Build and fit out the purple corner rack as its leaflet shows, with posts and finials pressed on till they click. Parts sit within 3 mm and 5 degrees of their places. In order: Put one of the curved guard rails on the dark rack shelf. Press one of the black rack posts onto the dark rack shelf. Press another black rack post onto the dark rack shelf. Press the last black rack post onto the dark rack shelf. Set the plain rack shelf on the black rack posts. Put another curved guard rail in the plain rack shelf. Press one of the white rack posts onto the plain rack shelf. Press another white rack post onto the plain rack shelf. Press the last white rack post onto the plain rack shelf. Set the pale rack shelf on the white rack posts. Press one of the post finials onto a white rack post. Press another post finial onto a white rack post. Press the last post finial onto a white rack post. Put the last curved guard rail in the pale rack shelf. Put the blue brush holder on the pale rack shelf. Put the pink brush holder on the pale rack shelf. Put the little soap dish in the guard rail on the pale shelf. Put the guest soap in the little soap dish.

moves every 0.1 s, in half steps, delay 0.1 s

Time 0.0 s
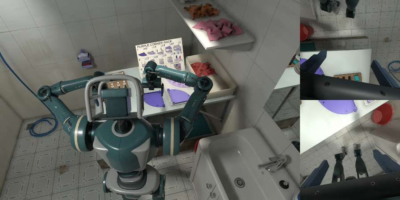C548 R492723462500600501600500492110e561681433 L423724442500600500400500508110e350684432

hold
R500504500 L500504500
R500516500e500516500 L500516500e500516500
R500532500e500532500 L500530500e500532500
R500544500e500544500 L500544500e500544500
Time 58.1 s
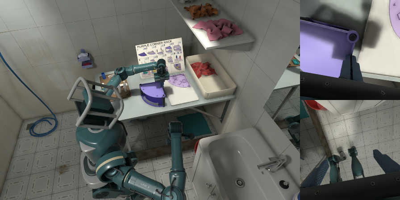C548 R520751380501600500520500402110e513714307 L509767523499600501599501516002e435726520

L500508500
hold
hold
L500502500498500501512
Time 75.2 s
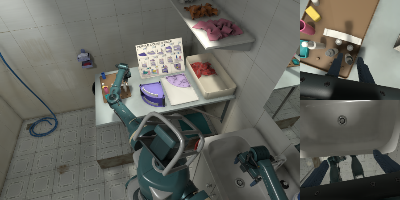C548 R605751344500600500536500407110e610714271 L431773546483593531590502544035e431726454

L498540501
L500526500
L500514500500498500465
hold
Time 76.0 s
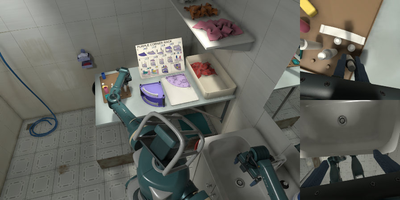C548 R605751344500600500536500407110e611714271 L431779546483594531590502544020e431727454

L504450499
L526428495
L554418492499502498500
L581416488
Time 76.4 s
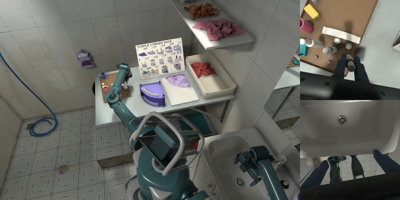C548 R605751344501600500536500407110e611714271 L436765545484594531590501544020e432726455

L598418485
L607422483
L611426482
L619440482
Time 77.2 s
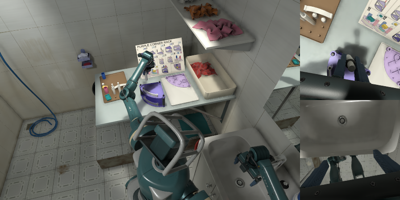C548 R605751344501600500536500407110e611714271 L485743537484594531590501545020e455726467

L614510483
L587508486
L560506490
L531502495
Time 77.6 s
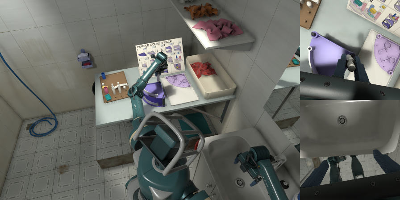C548 R605751344500600500536500407110e611714271 L503745534484594531590501544020e464726469

L516502498
hold
hold
hold
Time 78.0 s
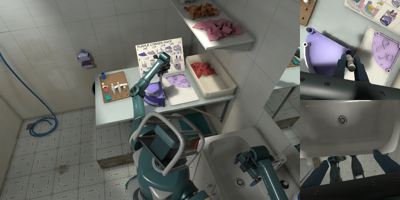C548 R605751344500600500536500407110e611714271 L507745534484594531590500544020e467727470

L496500508501500502500
L493500518502500503500
L491504519
L493510515
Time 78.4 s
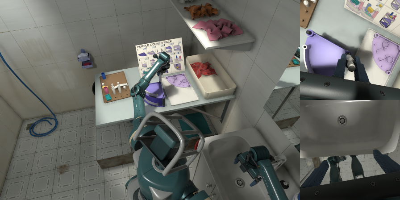C548 R605751344500600500536500407110e611714271 L506745537483593531590501544020e469726470

L496512508
L500510503
L500508500
L500510500
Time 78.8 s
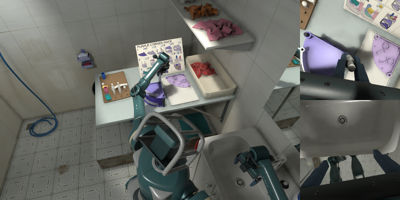C548 R605751344500600500536500407110e611714271 L505748538483593532590501544020e468727470

L498516501
L500520500
L501526502
L501526504
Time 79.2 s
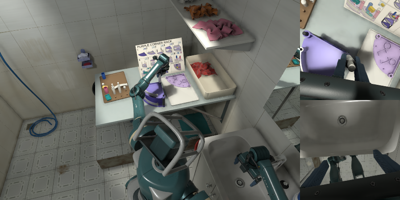C548 R605751344500600500536500407110e611714271 L505751538483593531590502544020e467728470

L498522504
L499526506
hold
L499528506
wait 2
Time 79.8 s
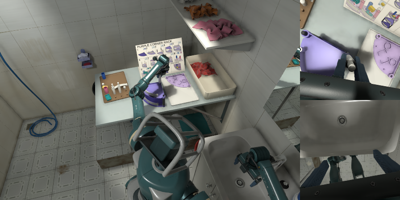C548 R605751344500600501536500407110e611714271 L505751537483593532590501544020e466728470

L499516506
L501506504
L500498503
L500490503
L500490500
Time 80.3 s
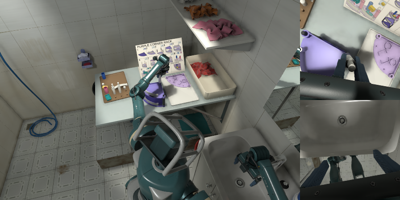C548 R605751344500600500536500407110e611714271 L505751538483593532590501544020e467728470

L500492497
L500496497498500501500
hold
L500498500
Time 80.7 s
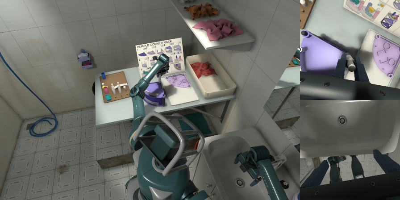C548 R605751344501600500536500407110e611714271 L505750538483593532590501544020e467728470

hold
L500504500
L500510497498500501511
L499508498
hold
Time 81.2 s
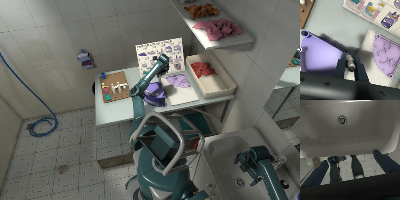C548 R605751344500600500536500407110e611714271 L505751538483593531590501544028e467728470

hold
L500494500
L500456500
L500414500
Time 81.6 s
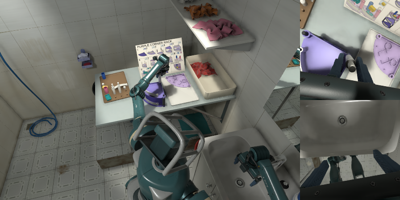C548 R605751344500600500536500407110e611714271 L505751538483594531590502544031e467728470

L490394500502502499500
L471404501
L431464504500506500500
L393526507500510500504
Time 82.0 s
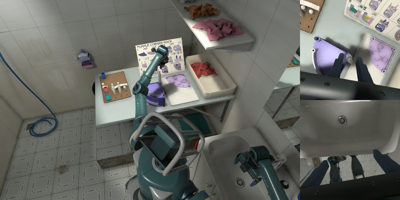C548 R605751344500600500536500407110e611714271 L501730538484594532590501543031e471720470

L372558508500510500500
L373558507500510500500
L380550506499510498500
L378548506499510498500
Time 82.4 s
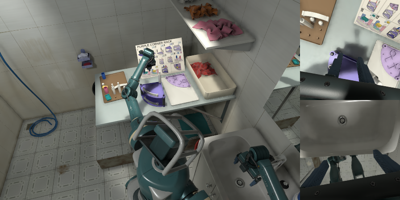C548 R605751344500600500536500407110e611714271 L475741540486594533593501536035e447726464

L376546507502510499500
L378546506502512499500
L378546506499512498500e444504462
L380546506499510498500e459506468
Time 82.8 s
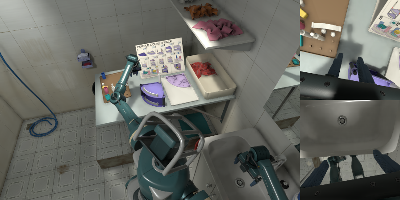C548 R605751344500600500536500407110e611714271 L448751541490594533596501528035e432727455

L386542507502508499500e469506478
L395538506502508499500
L418530503500508500500
L440522502
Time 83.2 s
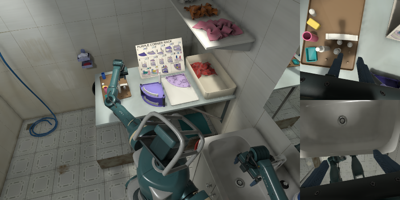C548 R605751344500600500536500407110e611714271 L425759542493594533598499521035e428727451

L468512501501502502500
hold
hold
hold
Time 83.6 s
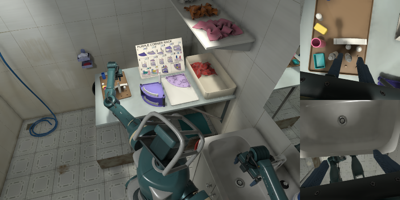C548 R605751344500600500536500407110e611714271 L419761542493594534598500520035e427727451

L502520499501500502500
L503540498501500504500
L502556499
L500560500500500500500
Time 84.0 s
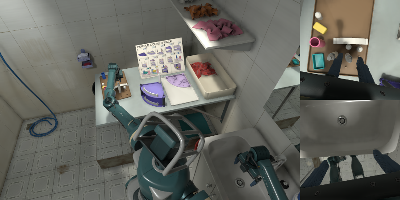C548 R605751344500600500536500407110e611714271 L419767542491594534598502519035e425728449

L500556500
L500546500
L500528500
L500512500500500500465
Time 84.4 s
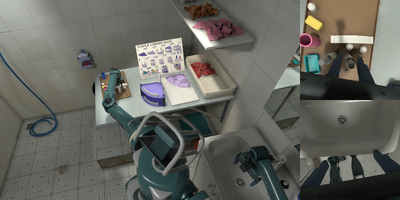C548 R605751344500600500536500407110e611714271 L419778542492594534598502520035e425729448

L500504500
hold
hold
hold
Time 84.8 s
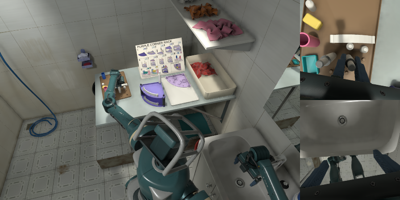C548 R605751344500600500536500407110e611714271 L419779542492594534598502520020e425729448

hold
L500496500
L500474500
L506450498e500498500
L530432490500504500500e498498497
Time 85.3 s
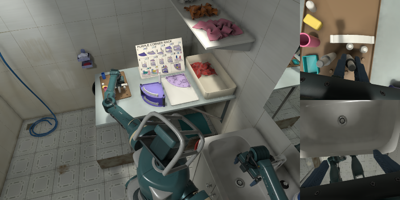C548 R605751344500600500536500407110e611714271 L419776542492594534598501520019e425729448

L557422483499510498500e495498494
L585424474499514498500
L603432468499516498500
L611438465497518500500
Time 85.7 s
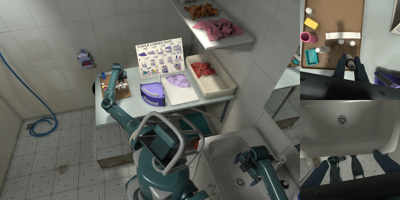C548 R605751344501600500536500407110e611713271 L430761539495594535599501514019e424728448

L614438466499518498500
L612444467499518498500
L602454470499516498500
L581474475497514500500
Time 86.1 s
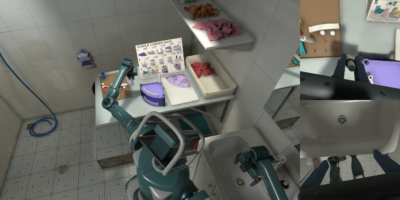C548 R605751344500600500536500407110e611713271 L456747531500594535600501500019e427727451

L557492483497510500500
L533502491499506498500
L516502495
hold
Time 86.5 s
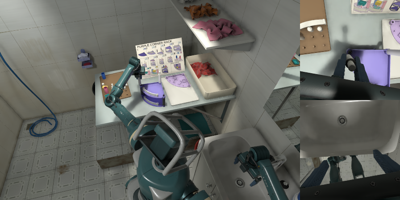C548 R605751344500600500536500407110e611713271 L467745528502594534600500493019e429726452

hold
hold
L500500510501500502500
L501502519502500503500
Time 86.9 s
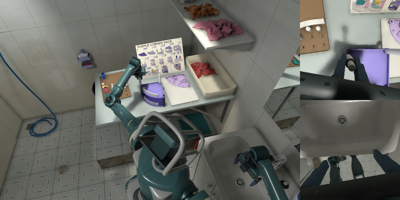C548 R605751344500600500536500407110e611713271 L467745528502594534600500493019e429726452

L503506520
L502508516
L500508510
L501508504
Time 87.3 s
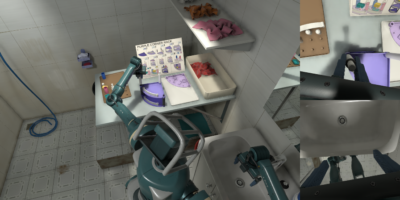C548 R605751344500600500536500407110e611713271 L468747532501594535600501493019e431726454

L500510500e496508498
L499510498
L500514500
L500520500
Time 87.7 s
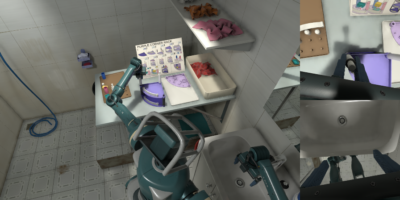C548 R605751344500600500536500407110e611714271 L468749532501594535600501493019e431727454

L500524500
L500520503
L500522503500500500500
L501528504
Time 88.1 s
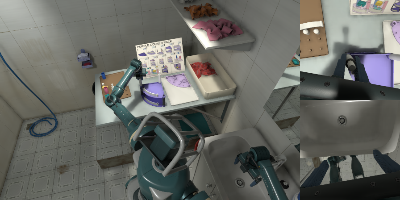C548 R605751344500600501536500407110e611714271 L468751532501593536600501493019e429727453

hold
hold
hold
L501516504
L500506503
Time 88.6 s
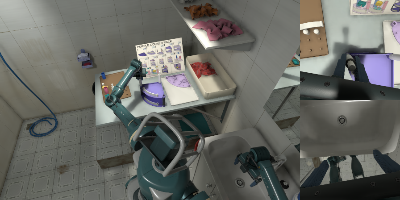C548 R605751344500600501536500407110e611714271 L468751532501593536600501493019e430727453

L501498502
L500490500
hold
L502492499
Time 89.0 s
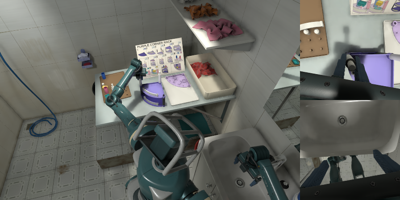C548 R605751344500600500536500407110e611714271 L467750532500593536600502493019e430727453

hold
hold
L500504500
L500508500500500497511
L500506500
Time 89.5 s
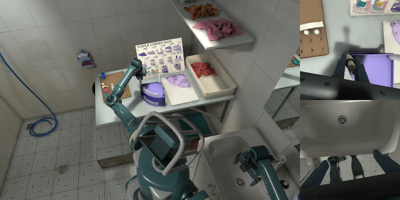C548 R605751344500600500536500407110e611714271 L468750532500593536600502493019e430727453

hold
hold
L499496498
L499466498
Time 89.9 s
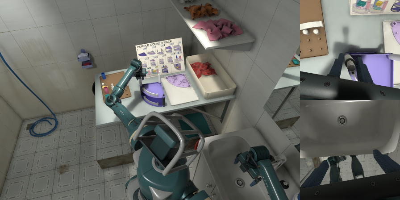C548 R605751344500600500536500407110e611714271 L468751532501593536600501493030e430727453

L500434500
L498408501
L487406502
L448444506503500500500
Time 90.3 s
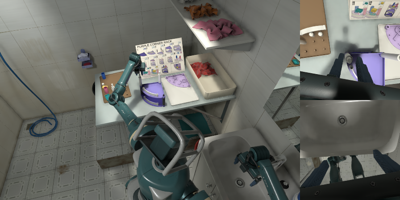C548 R605751344500600500536500407110e611714271 L466734532502593536600501494030e437726458

L408494510507500500504
L388536513509500498500e436512453
L390562512509500498500e433516450
L395568513510500500500e440516450
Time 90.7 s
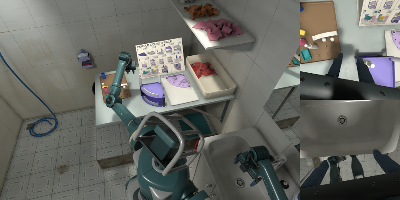C548 R605751344500600500536500407110e611714271 L446738534502591540600500493034e427728451

L395564513510498500500e450514450
L396562510509498498500e465514459
L398560510509500498500e473516470
L404556511507500500500e483518477
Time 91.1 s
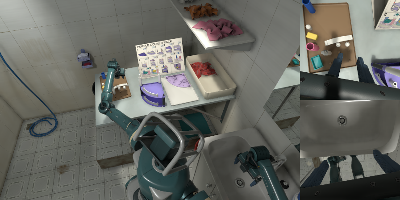C548 R605751344500600500536500407110e611714271 L423752537503589546600500493034e419731442

L414550509507500500500
L433540507507500500500
L451528504
L475514503
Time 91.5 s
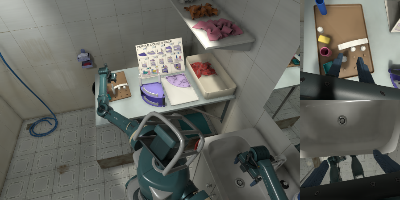C548 R605751344500600500536500407110e611714271 L408760538504587550600500493034e417734440

L491504502
hold
hold
L502520499501498502500
L503542500501498504500
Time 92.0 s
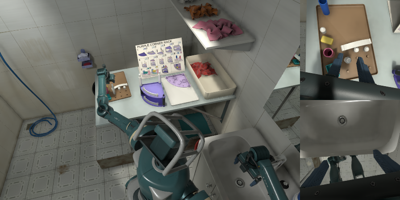C548 R605751344500600500536500407110e611714271 L407761539503587550600500493034e417734439

L501556502
L498560501
L499556498
L500546500e500520493
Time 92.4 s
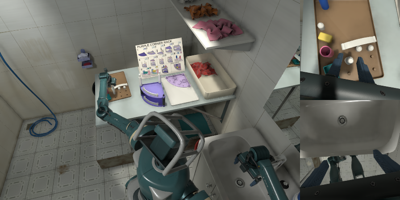C548 R605751344500600500536500407110e611714271 L407773539501587550600502494034e416737437

L500528500e502516499
L500514500500500500465
hold
hold
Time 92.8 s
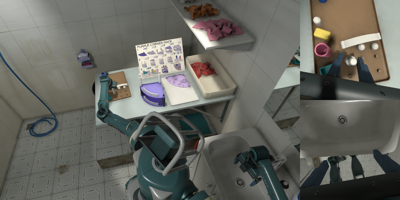C548 R605751344500600500536500407110e611714271 L407779539501587550600502494031e416739437

hold
L500496500
L500478500
L503456498500502500500
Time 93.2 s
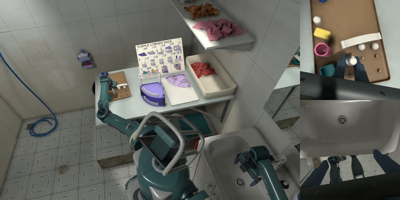C548 R605751344500600500536500407110e611714271 L407778539501587550600502494019e416739437

L523438491500508500500
L549430482500514500500
L575436470500522500500e489498481
L596448462499530498500e491506484
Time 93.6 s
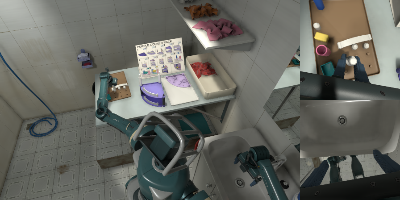C548 R605751344501600500536500407110e611714271 L413767537504586550599502489019e415736436

L604454458499532498500
L605456457499532498500
L607454456499532498500
L604454456499532498500e504502505
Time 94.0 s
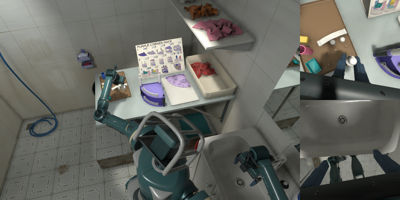C548 R605751344500600500536500407110e611714271 L436755527516587547593502465019e413735433

L605454457499532498500e509500516
L607454456499532498500e513496521
L608462455499532498500e516494525
L608468455500534497500e515494524
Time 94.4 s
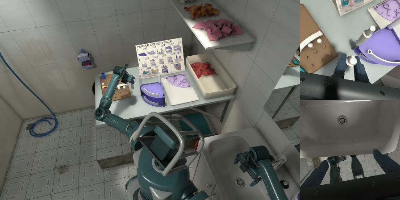C548 R605751344501600500536500407110e611714271 L458745517527587542583501444019e415735437

L610484454499534498500e520498527
L610494454499534498500
L612502452500534500500
L609510452500532500500
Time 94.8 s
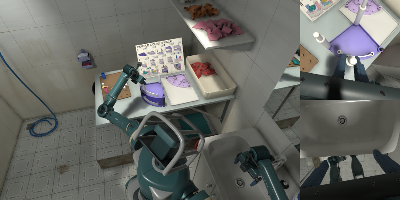C548 R605751344501600500536500407110e611713271 L479742509536587535569501428019e418734441

L604508456499530498500
L592506460499528498500
L569506469499522498500e523498525
L546506478499516498500
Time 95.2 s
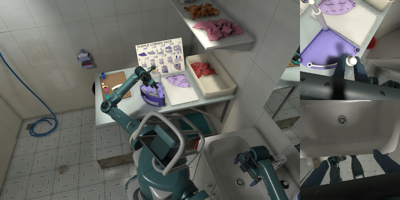C548 R605751344500600500536500407110e611713271 L501744499543587526551501414019e423732447

L526502488500510500500
L514500495
hold
hold
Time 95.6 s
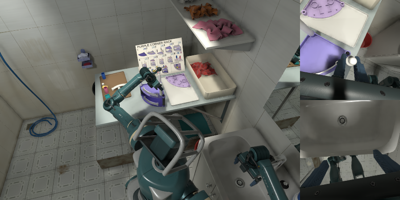C548 R605751344501600500536500407110e611714271 L508745496545587522544500410019e426731450

hold
hold
L510500507
L522502513
L525508517
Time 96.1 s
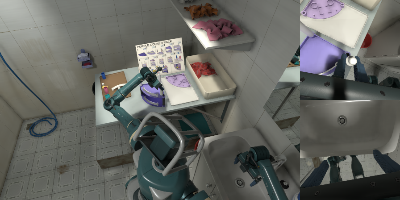C548 R605751344501600500536500407110e611714271 L510745497545587522544500410019e428731451

L518512514
L510510507
L504510502
L500510500
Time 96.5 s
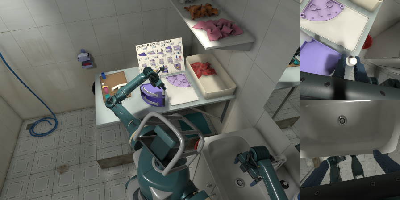C548 R605751344500600500536500407110e611714271 L513747499545587522544500410019e429730452

L500510500
L500514500
L500520500
L500522500
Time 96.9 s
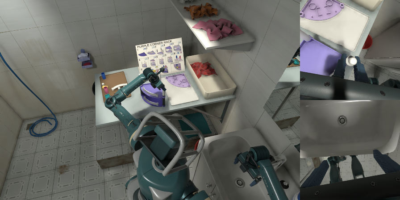C548 R605751344500600500536500407110e611714271 L513750499545587522544500410019e428730452

L501522502
L501520502
L502524503
L502524503
